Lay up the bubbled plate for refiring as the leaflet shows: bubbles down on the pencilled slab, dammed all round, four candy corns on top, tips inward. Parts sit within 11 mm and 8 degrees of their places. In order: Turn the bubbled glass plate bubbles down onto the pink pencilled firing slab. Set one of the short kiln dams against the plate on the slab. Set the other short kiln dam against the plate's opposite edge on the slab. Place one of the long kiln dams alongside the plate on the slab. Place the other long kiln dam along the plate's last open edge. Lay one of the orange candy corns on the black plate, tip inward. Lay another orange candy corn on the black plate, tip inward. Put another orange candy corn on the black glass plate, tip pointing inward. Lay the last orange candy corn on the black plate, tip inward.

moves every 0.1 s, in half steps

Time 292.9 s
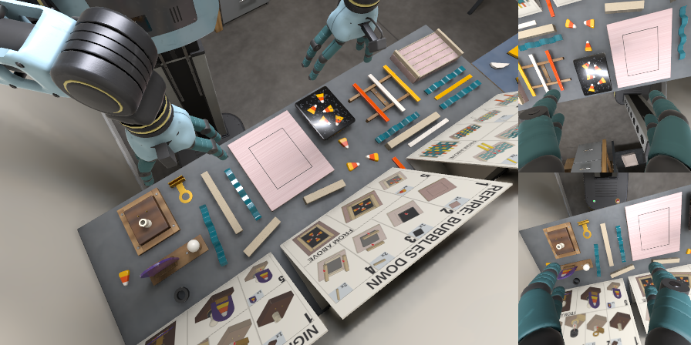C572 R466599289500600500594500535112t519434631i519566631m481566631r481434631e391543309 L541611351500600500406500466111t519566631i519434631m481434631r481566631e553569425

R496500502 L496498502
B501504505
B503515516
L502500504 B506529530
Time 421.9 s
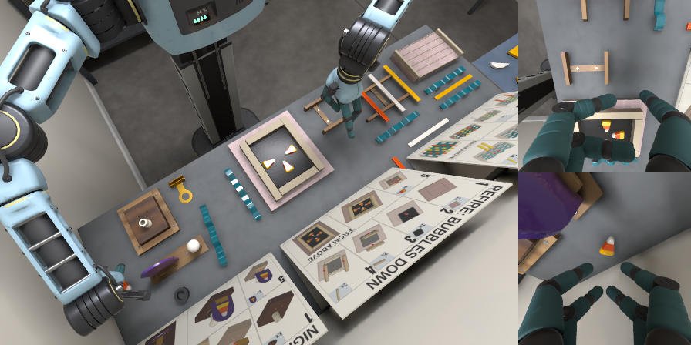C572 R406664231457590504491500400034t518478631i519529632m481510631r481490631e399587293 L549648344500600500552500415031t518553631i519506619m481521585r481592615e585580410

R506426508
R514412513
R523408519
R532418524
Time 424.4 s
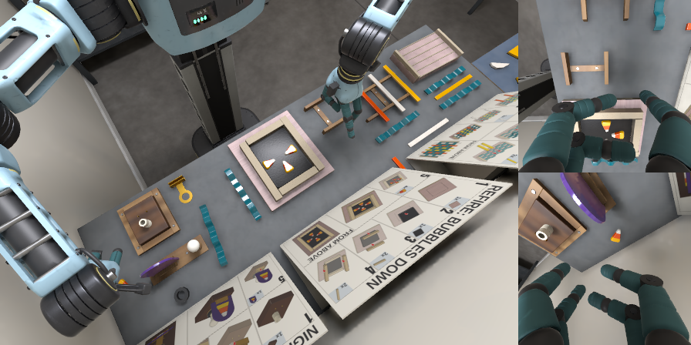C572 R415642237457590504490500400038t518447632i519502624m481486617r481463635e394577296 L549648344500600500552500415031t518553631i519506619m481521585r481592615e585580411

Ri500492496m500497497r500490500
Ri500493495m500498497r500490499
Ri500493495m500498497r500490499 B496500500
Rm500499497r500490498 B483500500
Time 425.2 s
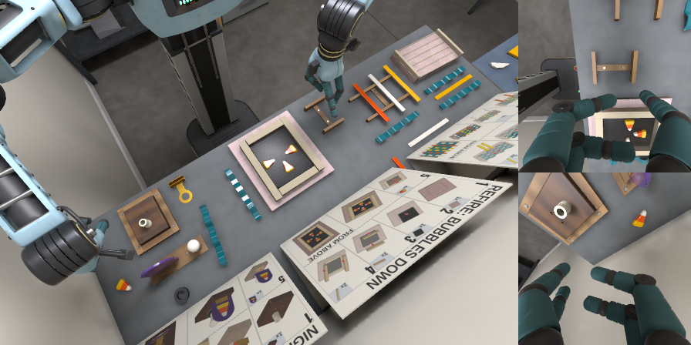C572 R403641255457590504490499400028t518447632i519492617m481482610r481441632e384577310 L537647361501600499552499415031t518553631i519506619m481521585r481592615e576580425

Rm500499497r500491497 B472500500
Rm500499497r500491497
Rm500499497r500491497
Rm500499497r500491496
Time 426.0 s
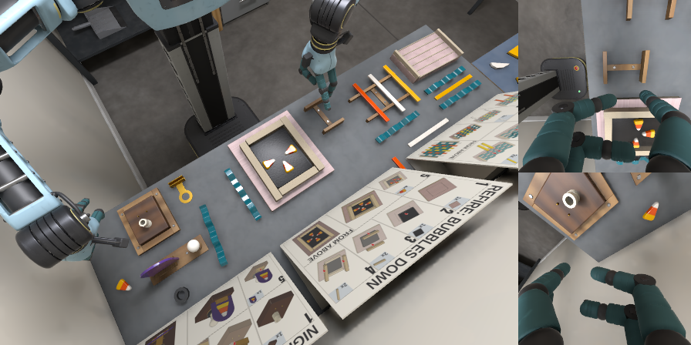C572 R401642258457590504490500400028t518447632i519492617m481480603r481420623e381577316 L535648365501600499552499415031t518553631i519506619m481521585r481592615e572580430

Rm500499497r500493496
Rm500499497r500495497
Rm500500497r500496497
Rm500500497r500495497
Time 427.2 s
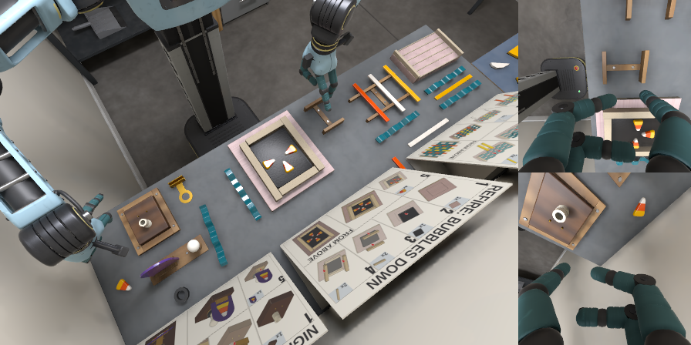C572 R404642257459591501469487406028t518447632i519492617m481479592r481408615e380577316 L536648364500600500552500415031t518553631i519506619m481521585r481592615e572580430

R521498501455576491500m500500497
R522498500454580490500m500500497
R522498500453584488500m500500497
R521498503455584487500m500500497
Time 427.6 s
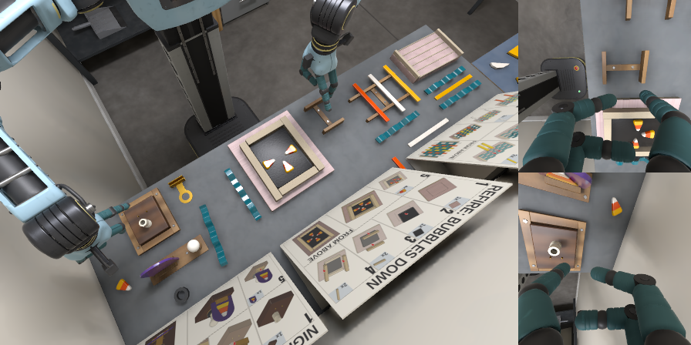C572 R407642256463593495431469434028t518447632i519492617m481479589r481408615e379577317 L536648364500600500552500415031t518553631i519506619m481521585r481592615e572580430

R521498503457586486500m500500497
R523500502456584484500m500500497e496496502
R522500500458586483500m500500497
R520500499459586481500
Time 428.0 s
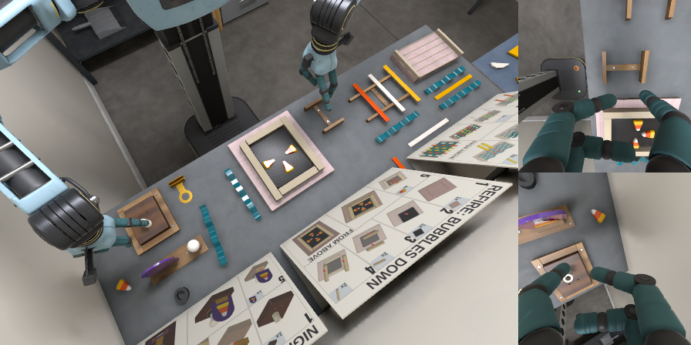C572 R411642256467594490408466481028t518447632i519492617m481479586r481408615e377577317 L536648364500600500552500415031t518553631i519506619m481521585r481592615e572580430

R514500497460586480500
R509502495460586478500
R505504493461586477500
R503506492463586476500
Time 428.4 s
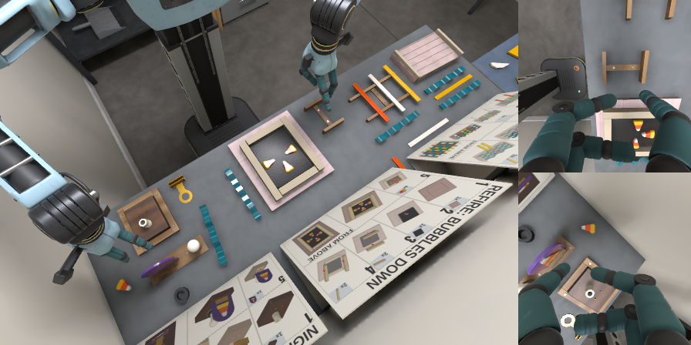C572 R413643255472595483408478533028t518447632i519492617m481479585r481408615e375578318 L536648364500600500552500415031t518553631i519506619m481521585r481592615e572580430

R502506490465584475500
R499508489466584473500
R499508489466586473500
R497508490467586470500e488504506
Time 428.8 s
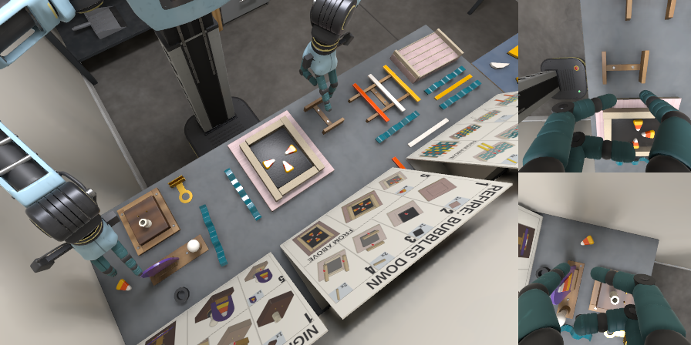C572 R413644252477595478432501574028t518447632i519492617m481479585r481408615e373579319 L536648364500600500552500415031t518553631i519506619m481521585r481592615e572580430

R499508489468586469500e491502505
R499512485469586466500
R499520480469586466500
R502536472471586465500
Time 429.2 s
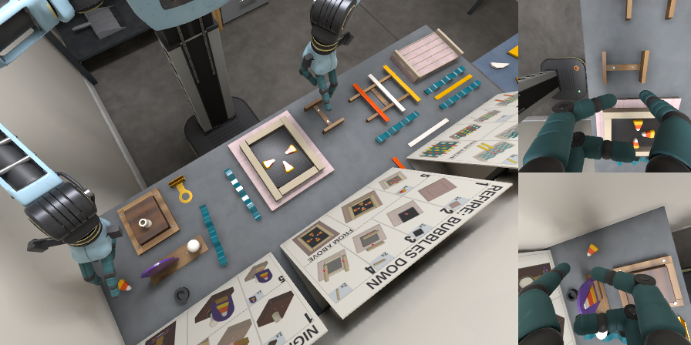C572 R413647249481594471476524594028t518447632i519492617m481479585r481408615e371580320 L536648364500600500552500415031t518553631i519506619m481521585r481592615e572580430

R502550465473584464500
R504568460476578465500
R504582460479568468500
R503588467483552475500
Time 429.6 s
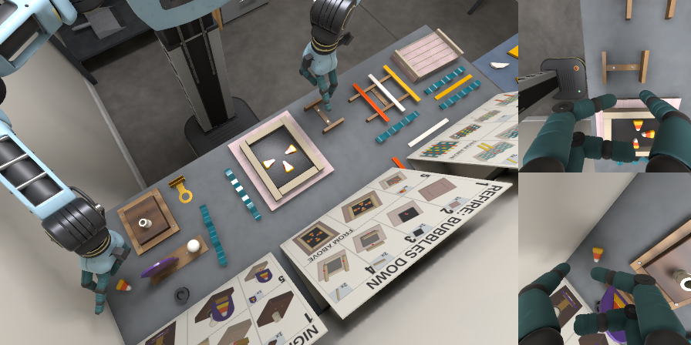C572 R413658242485593467521536591028t518447632i519492617m481479585r481408615e374584318 L536648364500600500552500415031t518553631i519506619m481521585r481592615e572580430

R503584479487532484500
R501570488493516490500
R498554496
R499536498
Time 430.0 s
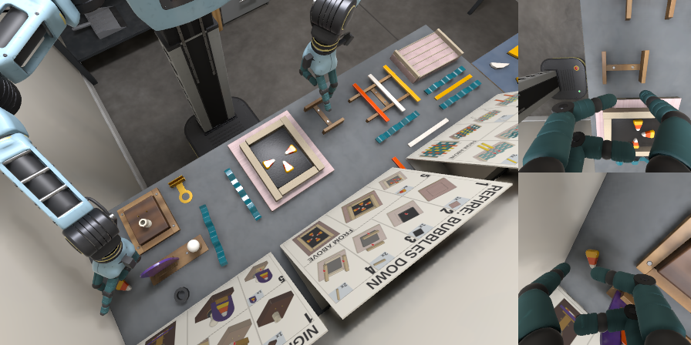C572 R413669240487593465533537587028t518447632i519492617m481479585r481408615e378588316 L536648364500600500552500415031t518553631i519506619m481521585r481592615e572580430

hold
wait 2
R500498504
hold
hold
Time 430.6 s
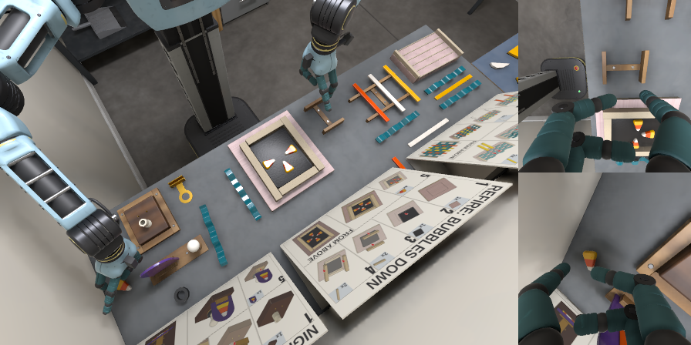C572 R413671240487593465533538587028t518447632i519492617m481479585r481408615e379589316 L536648364500600500552500415031t518553631i519506619m481521585r481592615e572580430

R497518495500502500500
R495538487498504501500e534514487
R494558480499504503500
R493562477498504501500
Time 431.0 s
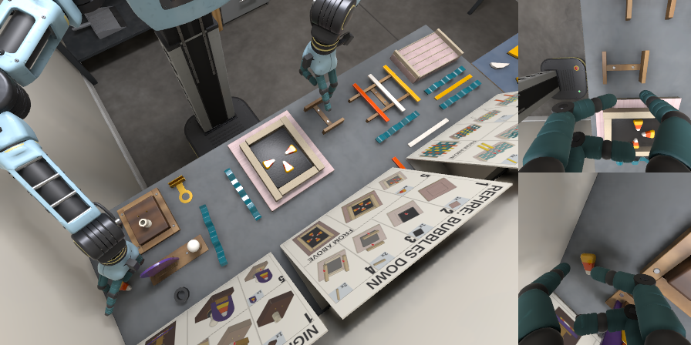C572 R413676238486593465534538586028t518447632i519492617m481479585r481408615e383591315 L536648364500600500552500415031t518553631i519506619m481521585r481592615e572580430

R492556479
R495544485
R496526493
hold
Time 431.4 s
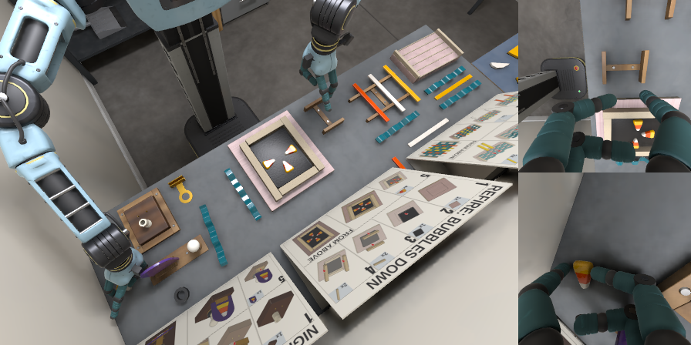C572 R412684235486592465535538586028t518447632i519491617m481479585r481408615e388596313 L536648364500600500552500415031t518553631i519506619m481521585r481592615e572580430

R498504501
hold
hold
Ri500501501
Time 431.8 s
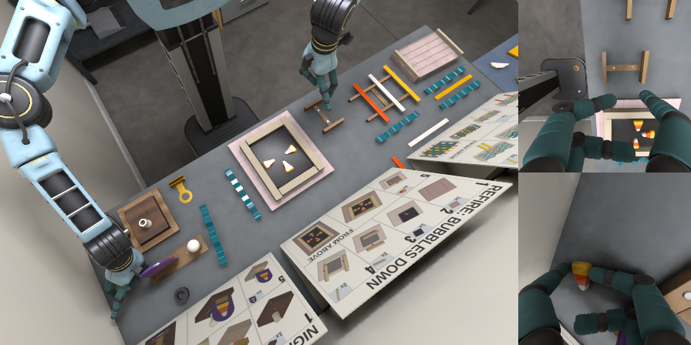C572 R412685234485592464535539585026t518447632i519490615m481479585r481408615e389596313 L536648364500600500552500415031t518553631i519506619m481521585r481592615e572580430

Rt500507501i500500501
hold
Rt500507501i500501501
Rt501507500i500502501
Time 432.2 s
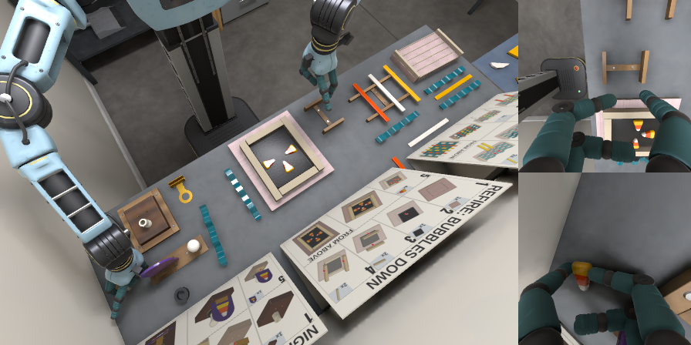C572 R412685234485592464535539585021t518452632i519489615m481479585r481408615e389596313 L536648364500600500552500415031t518553631i519506619m481521585r481592615e572580430

hold
Ri500502501
hold
Rt500504501i500502502
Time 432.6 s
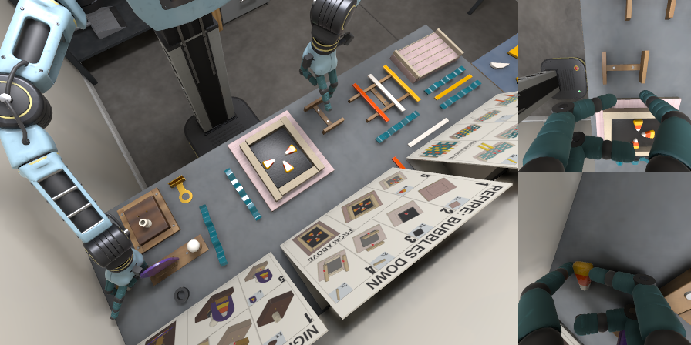C572 R412685234485592464535539585020t519454632i519490615m481479585r481408615e389596313 L536648364500600500552500415031t518553631i519506619m481521585r481592615e572580430

hold
hold
hold
R499498503 L518500495
R499496503 L537500488
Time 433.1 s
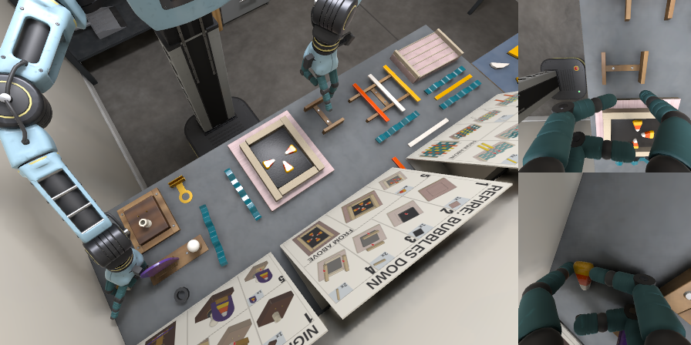C572 R412685234485592464535539585020t519454633i519491616m481479585r481408615e389596313 L537648364500600500552500415031t518553631i519506619m481521585r481592615e572580430

R499492503 L563500479
R500490504 L582498472
R502484504i500498499 L594498468
R501476502t500503500 L594498468
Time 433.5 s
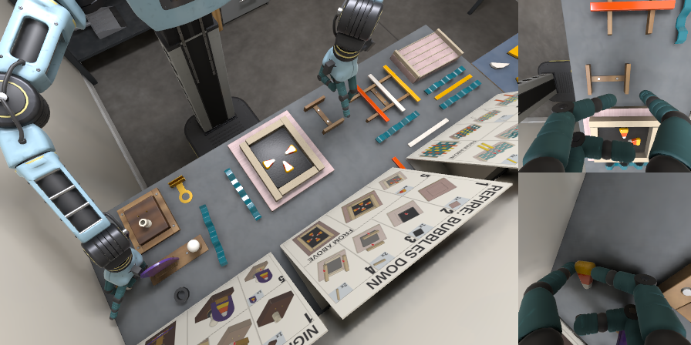C572 R412683234485592464535539585019t519456633i519492617m481479585r481408615e388595313 L550648359500600500552500415031t518553631i519506619m481521585r481592615e572581431

R499460503t500504500 L585500472
R499442503i500497497 L573500476
R500412504 L558500482
R504386507 L542498485
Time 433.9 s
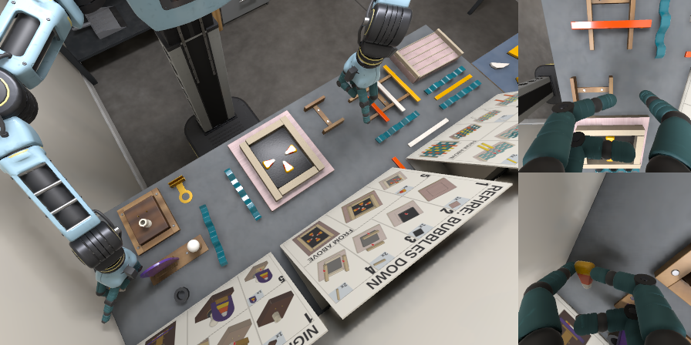C572 R412673234486592464535539585019t519457633i519491616m481479585r481408615e384591314 L561648354500600500552500415031t518553631i519506619m481521585r481592615e572582430

R515370517502504499500 L525498492
R532368531502506499500 L513498498500500500500
R557388554504510498500e488454506
R578414575504512498500
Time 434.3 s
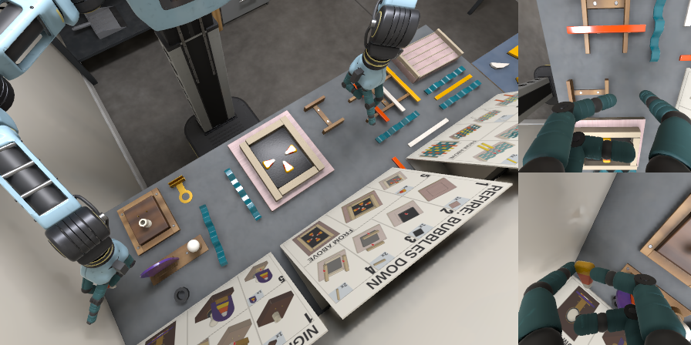C572 R418654239485593465538538584018t519457633i519491616m481479585r481408615e379584316 L563648354500600500552500415031t518553631i519506619m481521585r481592615e572582429

R596446590505516497500
R605468599505518497500
R611482603505518497500
R612488605505518497500
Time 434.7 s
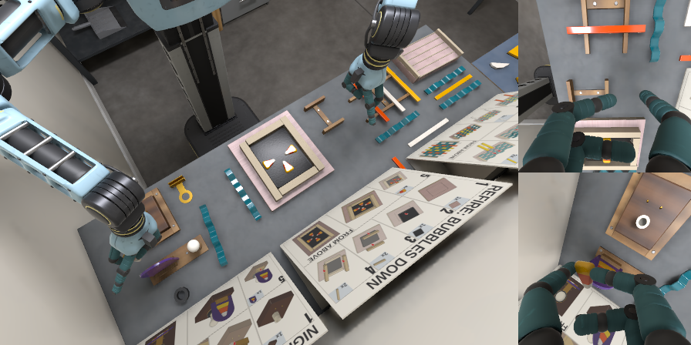C572 R434649254484593468547536581018t519457633i519491616m481479585r481408615e381580315 L563648354500600500552500415031t518553631i519506619m481521585r481592615e572582429

R613492606505518497500e562484482
R611492607505518497500
R611492607505520497500
R611490607505520497500
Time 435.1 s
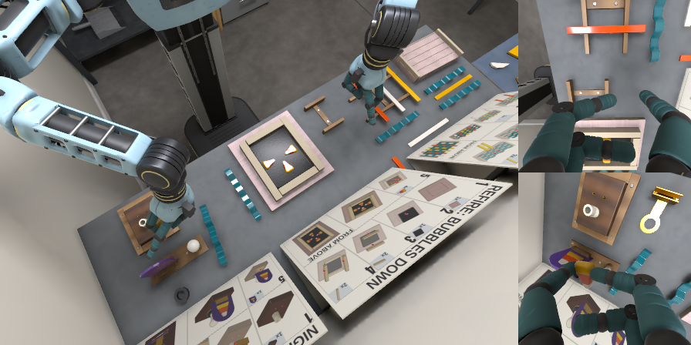C572 R452647271482594472555533576018t519457633i519491616m481479585r481408615e390578313 L564648354500600500552500415031t518553631i519506619m481521585r481592615e572582429

R613492606505518497500
R613492606505518497500
R613492606504518498500
R611492607504518498500e607494504
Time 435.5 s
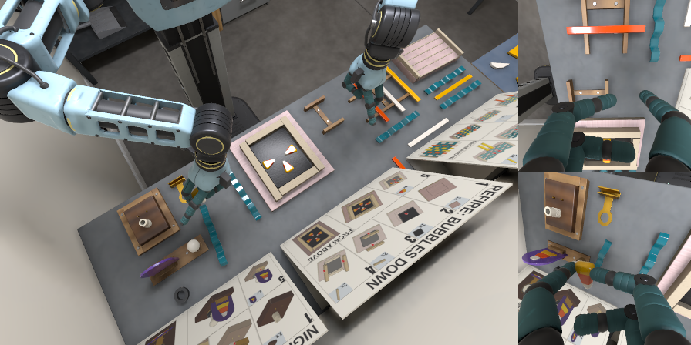C572 R468646285480595475562532571018t519457633i519491616m481479585r481408615e404577311 L564648354500600500552500415031t518553631i519506619m481521585r481592615e572582429

R611492607504518498500
R610492606503518496500
R610492606504518495500
R609492604505518497500
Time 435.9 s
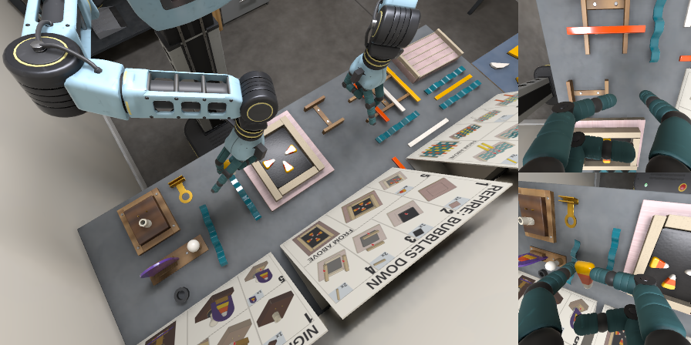C572 R488645304479595479571530564018t519457633i519491616m481479585r481408615e422576313 L564648354500600500552500415031t518553631i519506619m481521585r481592615e572582429

R609494604504520498500
R609500604504518498500
R603520600503518496500
R595544593503516496500
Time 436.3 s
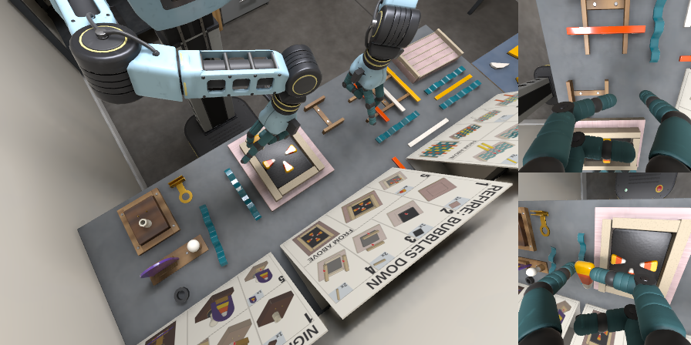C572 R506646320477596483577529557018t519457633i519491616m481479585r481408615e441579320 L564648354500600500552500415031t518553631i519506619m481521585r481592615e572582429

R576574574501514497500
R555594555
R533600535499506498500
R517592520
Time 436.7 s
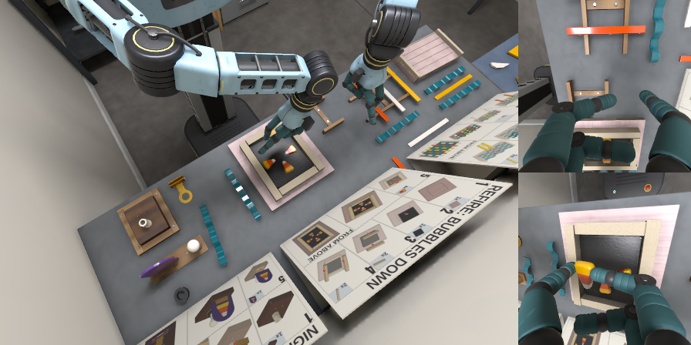C572 R515660329475596485580529553018t519457633i519491616m481479585r481408615e453587329 L564648354500600500552500415031t518553631i519506619m481521585r481592615e572582429

R508574512
R503556505
R499534503
R498518501501500497500
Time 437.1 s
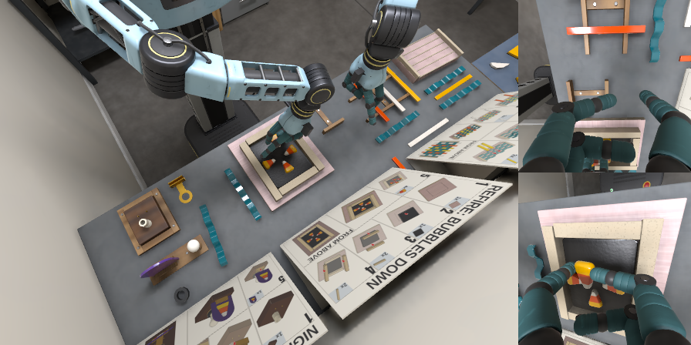C572 R516669330476596485580528552018t519457633i519491616m481479585r481408615e456593333 L564648354500600500552500415031t518553631i519506619m481521585r481592615e572582429

hold
R497500499
hold
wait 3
R495500498 L495498498
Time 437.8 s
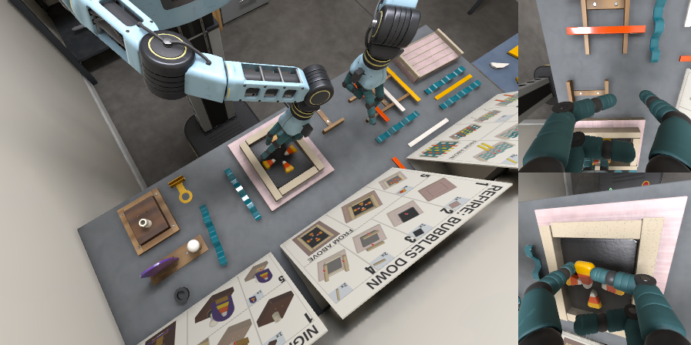C572 R516669330477596485581528552018t519457633i519491616m481479585r481408615e456594332 L564648354500600500552500415031t518553631i519506619m481521585r481592615e572582429

hold
hold
R496498500 L496498500
R496498500
hold
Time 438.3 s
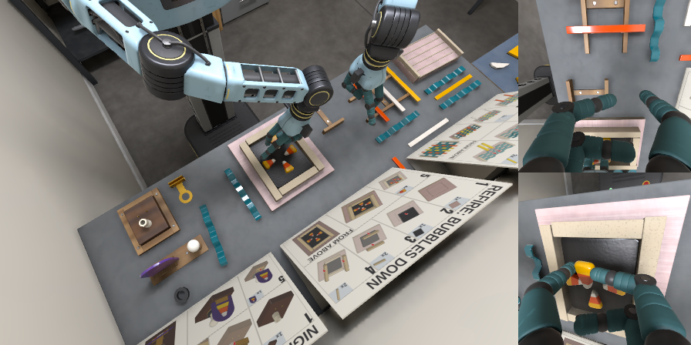C572 R516669329477596485581528552018t519457633i519491616m481479585r481408615e455594332 L563648353500600500552500415031t518553631i519506619m481521585r481592615e572582429

hold
R494512501500504500500
R494526501499506498500
R492536502499508498500
R493538499
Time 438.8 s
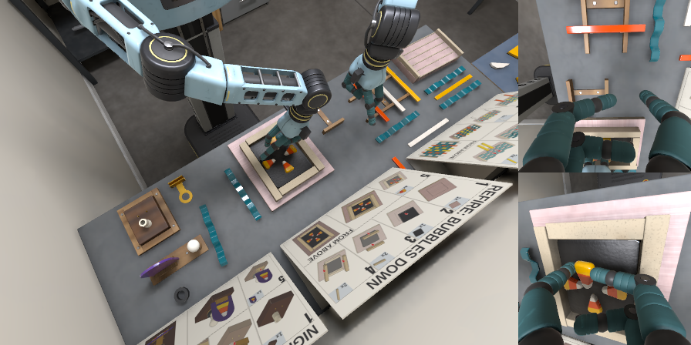C572 R515673329477596486582527550018t519457633i519491616m481479585r481408615e455595332 L563648353500600500552500415031t518553631i519506619m481521585r481592615e572582429

R494532501
R496526500500502500500
R496516502
hold
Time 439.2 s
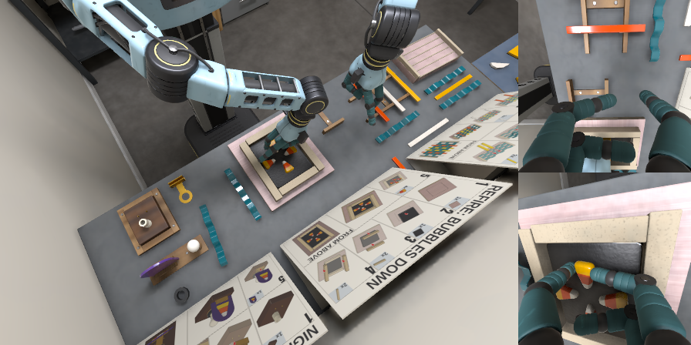C572 R515677329476596486583528549018t519457633i519491616m481479585r481408615e456598334 L563648353500600500552500415031t518553631i519506619m481521585r481592615e572582429

hold
Ri500498500
hold
hold
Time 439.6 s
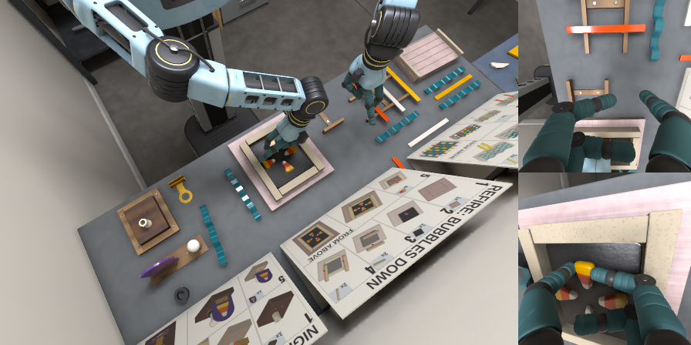C572 R515678329476596486583528549019t519456633i519491617m481479585r481408615e456598334 L563648353500600500552500415031t518553631i519506619m481521585r481592615e572582429

hold
Ri500497498
Rt500496500
hold
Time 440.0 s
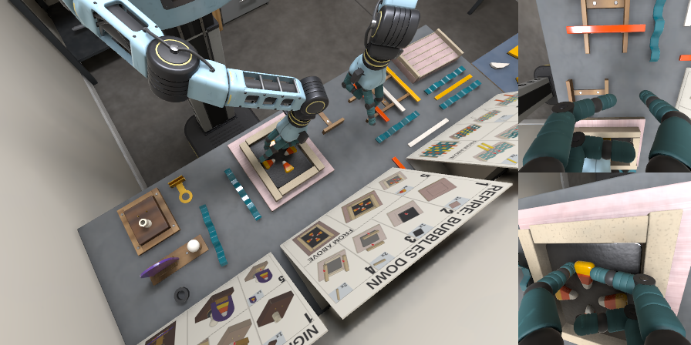C572 R515678329476596486583528549019t519456633i519491617m481479585r481408615e456598334 L563648353500600500552500415031t518553631i519506619m481521585r481592615e572582429

Rt500496500
R496500500t500497500
Rt500499500i500500499
Rt500500501i500501500
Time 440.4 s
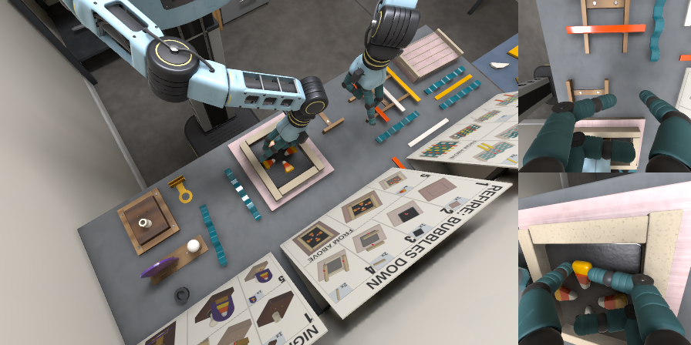C572 R515678329476596486583528549021t519451633i519489615m481479585r481408615e456598334 L563648353500600500552500415031t518553631i519506619m481521585r481592615e572582429

Rt500503500
Rt500504501
Rt500505500
Rt500506500
Rt500505500
hold
Rt500502500
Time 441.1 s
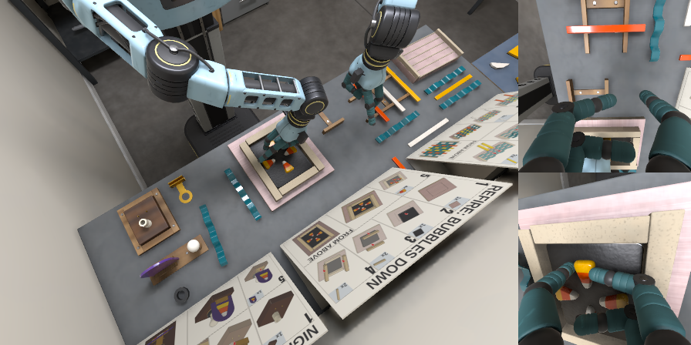C572 R515678329476596486583528549019t519454633i519490616m481479585r481408615e456598334 L563648353500600500552500415031t518553631i519506619m481521585r481592615e572582429

Rt500501500
Rt500500501
R498496501t500499500
R498480501
R496456500
R492422497t500498500
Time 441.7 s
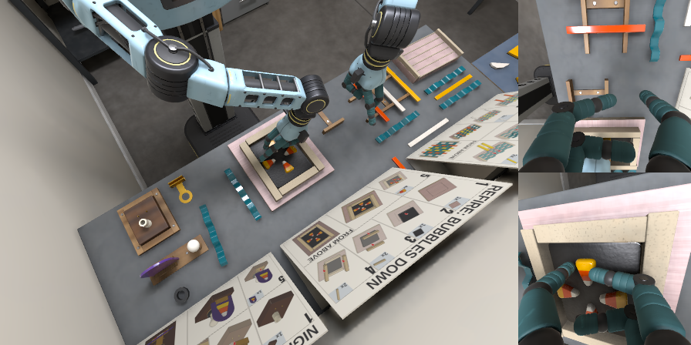C572 R515675329476596486583528549020t519453633i519490616m481479585r481408615e456597333 L564648353500600500552500415031t518553631i519506619m481521585r481592615e572582429

R486396489501500497500t500496499i500501501
R469384475503500496500
R450386458504500494500t500497499
R427404441507500492500t500497499i500501501
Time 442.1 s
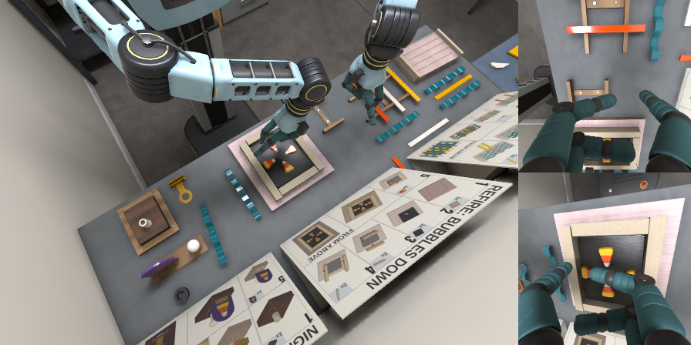C572 R512659326479597487583525549025t519450632i519491616m481479585r481408615e449587326 L563648354500600500552500415031t518553631i519506619m481521585r481592615e572582429

R408426426508500489500
R396446414508500489500
R392458411508500489500e370470447
R396466414508500489500
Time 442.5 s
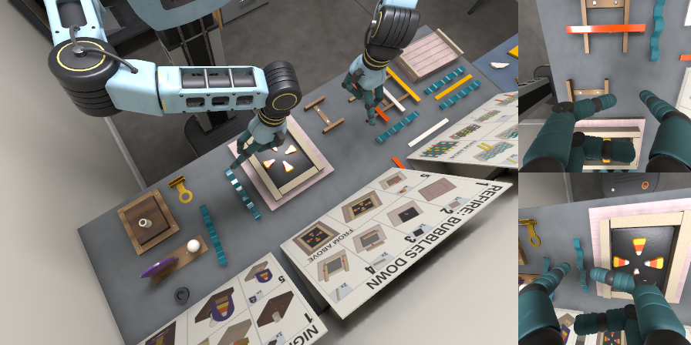C572 R497648313485598490585518550028t519447631i519491617m481479585r481408615e430581315 L563648353500600500552500415031t518553631i519506619m481521585r481592615e572582429

R401472420508500489500
R413478430507502492500
R427482441505502493500
R443486455504500495500
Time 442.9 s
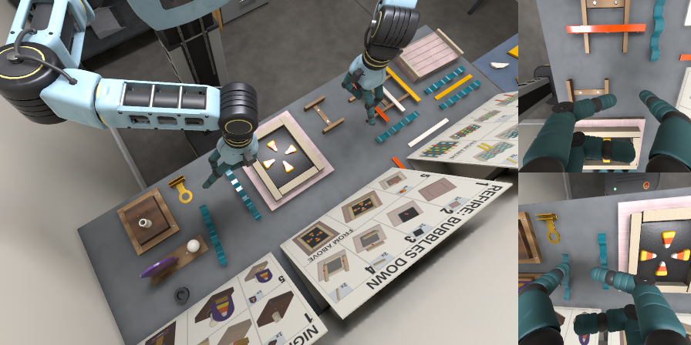C572 R483645302491599494586511550028t519447631i519491617m481479585r481408615e412579311 L563648353500600500552500415031t518553631i519506619m481521585r481592615e572582429

R459488467503500496500
R475492481
hold
R493498499
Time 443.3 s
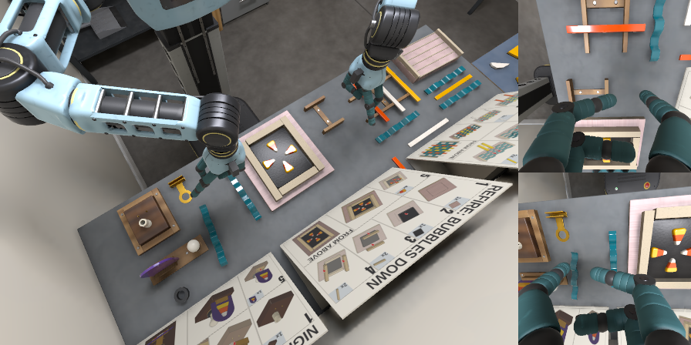C572 R478643297493600495586508550028t519447631i519491617m481479585r481408615e407579311 L563648353500600500552500415031t518553631i519506619m481521585r481592615e572582429

R496498502500500500500
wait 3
R498500501
hold
R499500503
hold
hold
R499492503t500494499i500549516m500535541r500530515 L498492501t500506500i500447514m500465541r500471516
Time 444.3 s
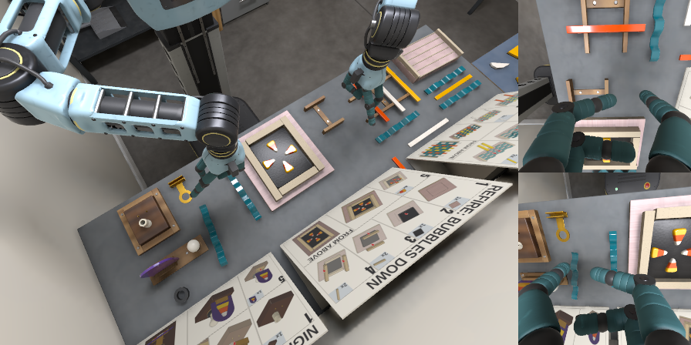C572 R478643297493600496586508550028t519447631i519491617m481479585r481408615e407579311 L563648353500600500552500415031t518553631i519506619m481521585r481592615e572582429

R498488501t500494500i500562516m500571548r500530516 L498486501i500441514m500428548
R498482501i500553510m500571538r500528512 L498482501i500447508m500429538r500473512
R498482501i500536499m500554512 L497482504i500468499m500446512r500485505
R498484501m500530499 L497484504m500470499r500492502
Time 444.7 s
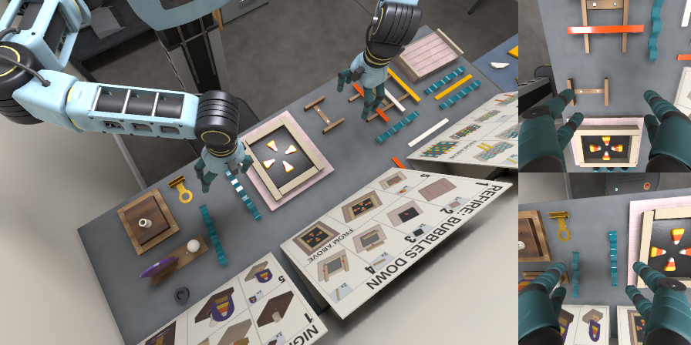C572 R478641297493600496586508550092t519441631i519549633m481544633r481438630e406578311 L563646353500600500552500415094t518559631i519449633m481456633r481563630e572581429

R498486501 L497486504i500492498
Lr500498500
hold
hold
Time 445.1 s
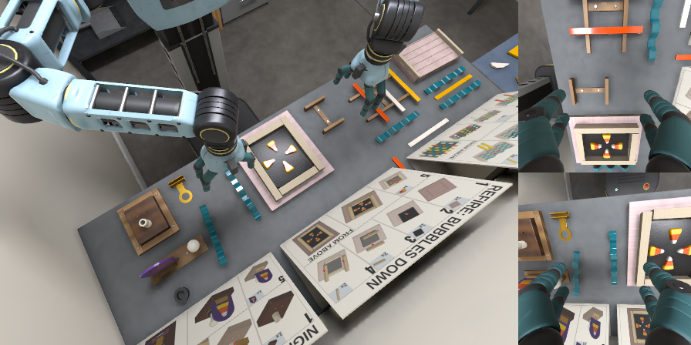C572 R478640297493600496586508550101t519441631i519559631m481558631r481441631e406577311 L563644353500600500552500415102t518560631i519441631m481441631r481559631e572581429

hold
hold
hold
hold
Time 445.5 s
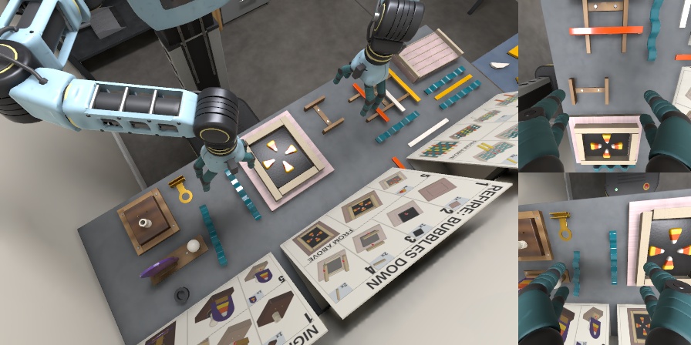C572 R478640297493600496586508550101t519441631i519559631m481558631r481441631e406577311 L563644353500600500552500415102t518560631i519441631m481441631r481559631e572581429

hold
hold
hold
hold
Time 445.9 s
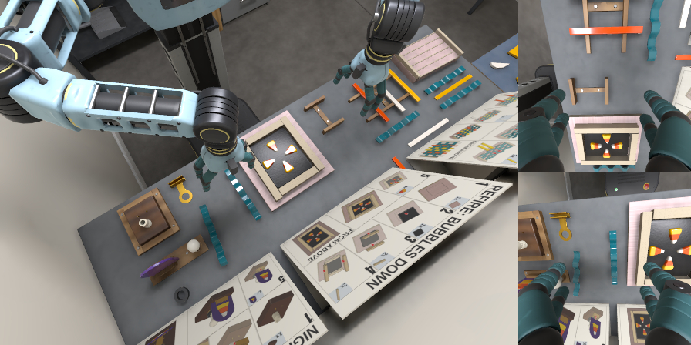C572 R478640297493600496586508550101t519441631i519559631m481559631r481441631e406577311 L563644353500600500552500415102t518560631i519441631m481441631r481559631e572581429

done
